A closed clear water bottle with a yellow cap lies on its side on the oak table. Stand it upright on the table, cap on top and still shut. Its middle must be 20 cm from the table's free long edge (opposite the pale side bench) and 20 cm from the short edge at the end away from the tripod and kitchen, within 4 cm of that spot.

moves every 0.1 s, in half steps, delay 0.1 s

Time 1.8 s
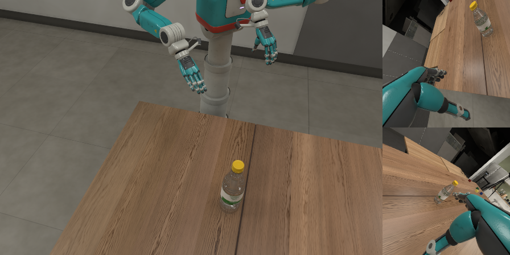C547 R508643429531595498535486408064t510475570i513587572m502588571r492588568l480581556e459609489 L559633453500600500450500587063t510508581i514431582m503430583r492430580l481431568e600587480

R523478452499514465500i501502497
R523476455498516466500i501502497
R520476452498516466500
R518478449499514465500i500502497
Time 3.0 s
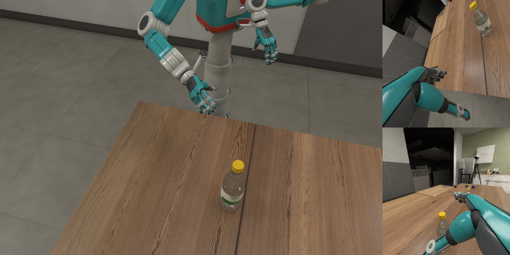C547 R519628394585547477487476404064t510475570i514587572m502588571r492588568l479583554e473619469 L559633453500600500450500587063t510508581i514431582m503430583r492430580l481431568e600587480

R494476450499514465500
R492478452498516466500i500501498
R489480452499516467500i500501498
R491482456499514470500i500501498
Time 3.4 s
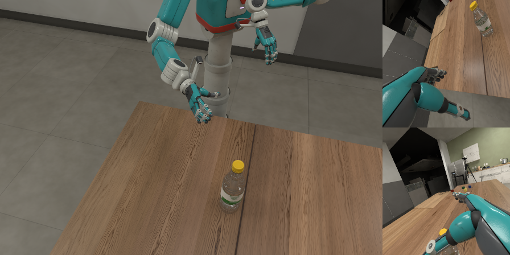C547 R518623382592523467471481406064t510475570i514588572m502588571r492588568l479583554e480620462 L559633453500600500450500587063t510508581i514431582m503430583r492430580l481431568e600587480

R491484465497510475500i500502497
R492486472499508479500i500502497
R492490480499508484500
R494492489500506489500
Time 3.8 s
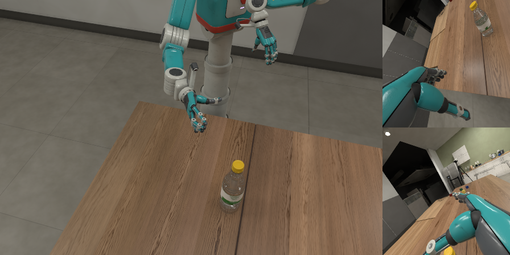C547 R516620372591505460461488409064t510475570i514587572m502588571r492588568l479583554e489620456 L559633453500600500450500587063t510508581i514431582m503430583r492430580l481431568e600587480

R499494496
hold
hold
hold
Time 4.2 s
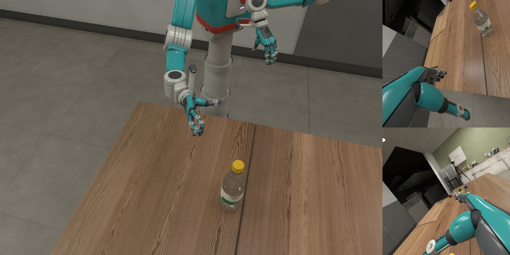C547 R515619370590500457458490410064t510475570i514588571m502588571r492588568l479583554e491620455 L559633453500600500450500587063t510508581i514431582m503430583r492430580l481431568e600587480

hold
hold
R503496509
R501494510i500501498
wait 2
